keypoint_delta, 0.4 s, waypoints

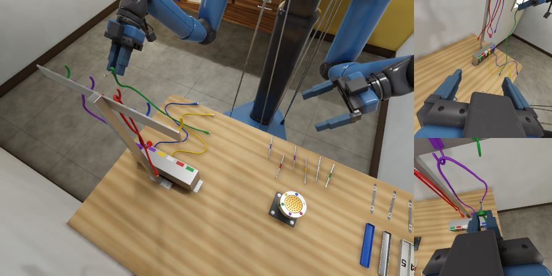R -277 406 459, -38 60 -70, -88 0 47, 18. L 269 437 323, -86 50 -8, -9 0 100, 94. Base. Camera 831, -3 87 49, 100 3 0

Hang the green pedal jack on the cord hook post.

R442361472480490502511490485 L500500500
